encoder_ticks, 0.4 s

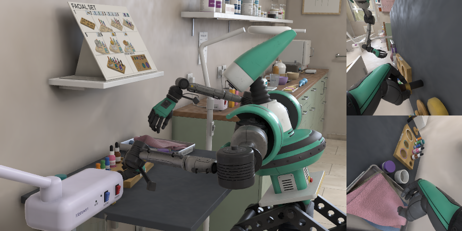R joints 104 62 -71 98 -88 72 130, 615 -261 892, 34 -28 -90, 25 95 -20, 26, tips 15 26 124, 21 68 125, 4 67 125, -13 67 122, -27 70 109. L joints 116 103 -103 122 133 -42 -124, 503 304 839, 78 -14 -61, 18 98 1, 8, tips 15 -29 124, 15 -60 126, 6 -44 68, -10 -40 59, -21 -39 54. Torso joints 111. Base. Camera -240 1652 1343, 38 -91 -18, -92 -39 2
3234,2756,1240,3160,1052,2869,3527,26,15,26,124,21,68,125,4,67,125,-13,67,122,-27,70,109,3370,3224,872,3439,3564,1572,639,8,15,-29,124,15,-60,126,6,-44,68,-10,-40,59,-21,-39,54,111,0,0,2048

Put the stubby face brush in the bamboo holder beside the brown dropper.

3233,2756,1240,3160,1052,2869,3527,26,15,26,124,21,67,125,4,67,125,-13,68,122,-27,69,109,3371,3223,881,3442,3560,1568,650,0,16,-45,119,18,-45,120,7,-44,63,-11,-42,57,-21,-41,51,111,0,0,2048
